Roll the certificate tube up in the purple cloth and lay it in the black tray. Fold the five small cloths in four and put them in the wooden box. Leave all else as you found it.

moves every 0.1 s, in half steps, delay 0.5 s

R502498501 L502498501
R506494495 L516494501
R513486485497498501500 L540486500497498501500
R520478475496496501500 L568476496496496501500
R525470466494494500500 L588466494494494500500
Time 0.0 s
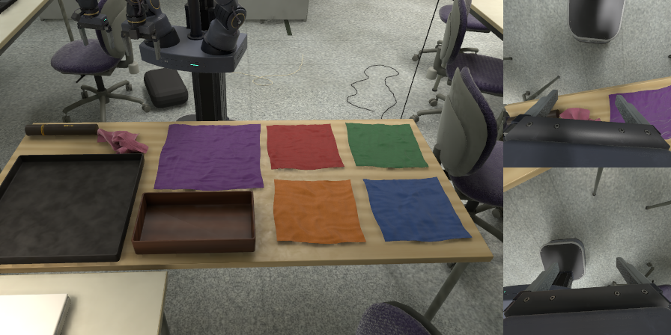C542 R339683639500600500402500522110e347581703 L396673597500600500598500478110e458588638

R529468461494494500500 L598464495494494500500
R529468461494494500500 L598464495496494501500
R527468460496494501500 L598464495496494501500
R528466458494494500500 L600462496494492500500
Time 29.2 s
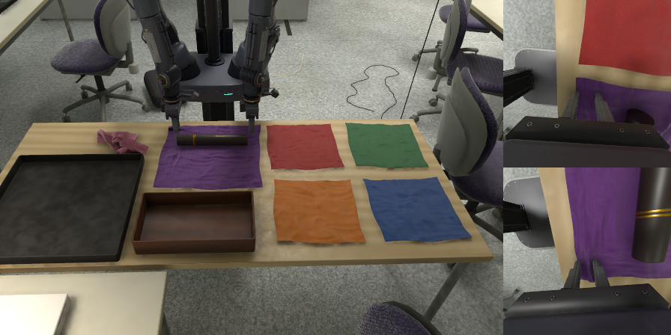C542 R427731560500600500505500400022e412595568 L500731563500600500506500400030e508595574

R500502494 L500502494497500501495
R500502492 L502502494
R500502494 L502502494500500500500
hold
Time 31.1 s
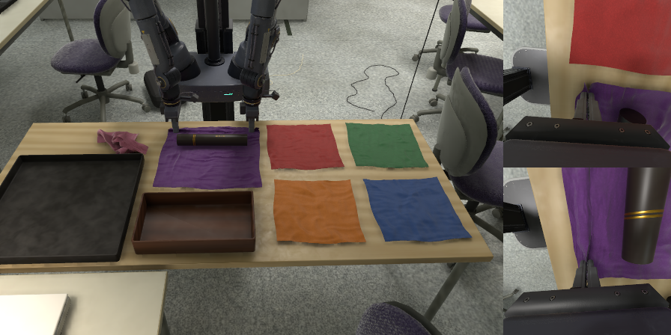C542 R427731557500600501505501400002e409596567 L500731560499600500506500400002e511595573

R501464465523500501500 L503464465523500501500
R502470461525500501500 L502470461525500501500
R503480457527500502500 L502478461527500502500
R504486455527500502500 L503486457527500502500
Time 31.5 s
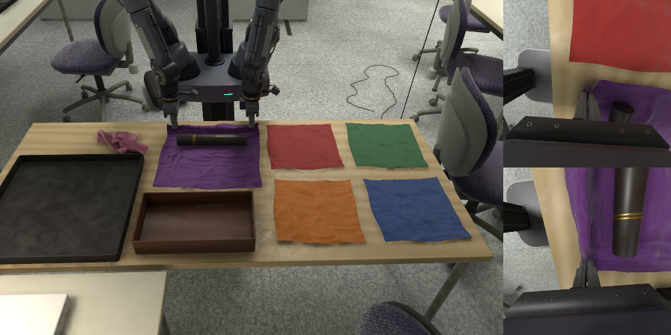C542 R427723554500600504505504400002e399593571 L500722557500600504506504400002e517591579

R503496457527500500500 L501496456527500500500
R501504456527500500500 L501506456527500500500
R501514458527500502500 L502514461527500502500
R501518463527500502500 L503516465527500502500
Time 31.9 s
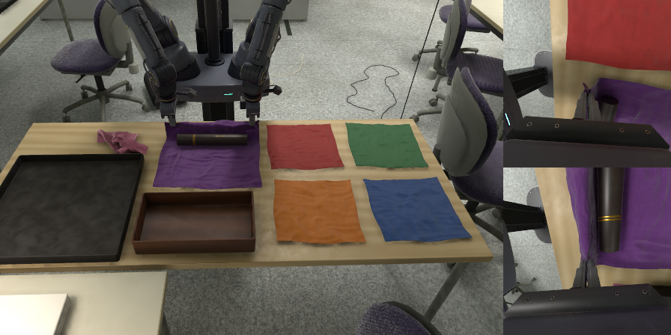C542 R427715546499598520505520402002e393596569 L501715550499598520505520402002e523593578

R501520469525500501500 L503518470525500501500
R500520473521500500500 L502520473521500500500
R502518480518500502500 L502520480519500500500
R500516485514500502500 L500516485515500500500
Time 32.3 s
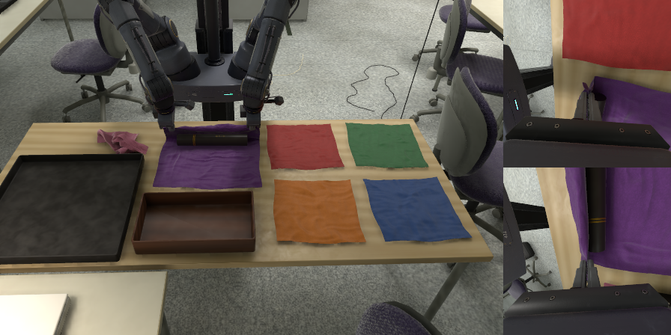C542 R428713538499593537505537407002e394606559 L501713541498593537505537407002e523603568

R500510494 L500510494
hold
hold
R499498502500500500500
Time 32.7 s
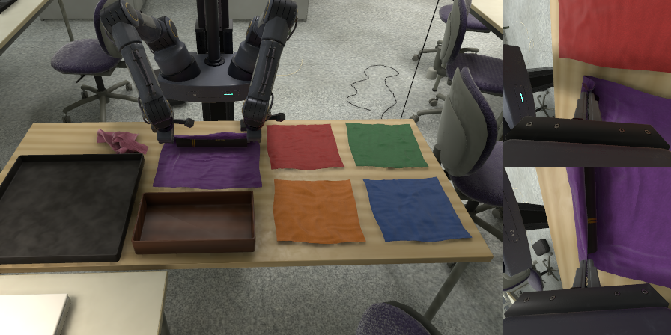C542 R428718529498583555504555417002e398619549 L502717533496583555505555417002e521616557

hold
R500500500502500501500 L500500500503500499500
R501504496508500500500 L501504496508500500500
R500510492515500500500 L500510492515500500500
